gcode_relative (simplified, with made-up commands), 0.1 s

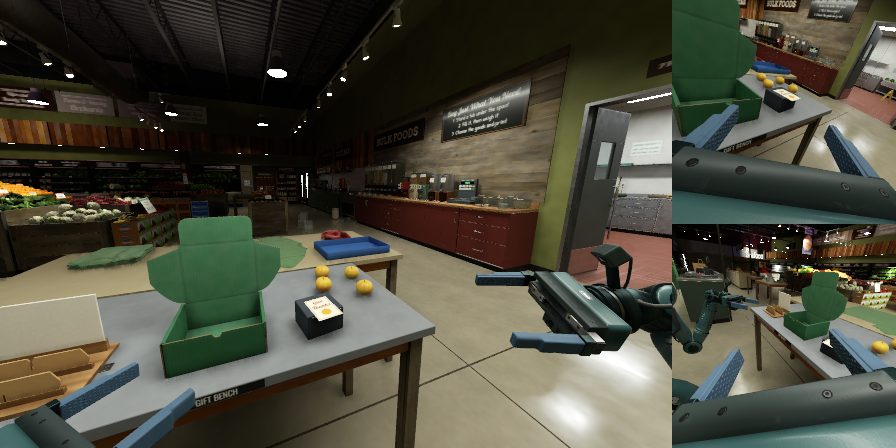R 348 -376 258, 46 88 -7, 86 -43 29, 110. L 430 122 184, 75 -65 -7, -65 -76 3, 110. Base. Head -18 10. Camera 118 -29 448, 94 -30 -18, -31 -95 0

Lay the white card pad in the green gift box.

T1 G91 G1 X0.4 Y-0.2 Z4.9
T2 G91 G1 X0.3 Y0.0 Z6.4
